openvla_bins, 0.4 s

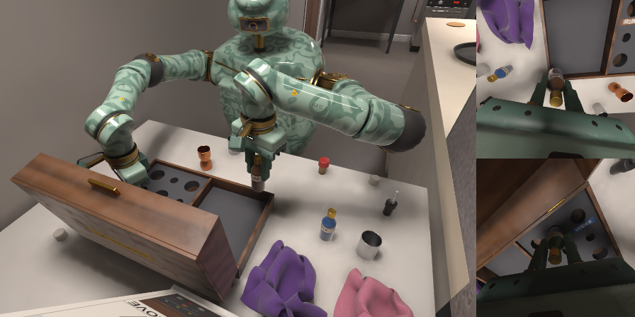R -246 96 669, 3 77 64, -67 -46 59, 31. L 46 29 616, 5 77 64, -73 -41 55, 31. Base. Camera 584, -5 -77 -64

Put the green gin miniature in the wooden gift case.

128 134 134 128 128 128 61 128 128 128 128 128 128 62 128 128 128
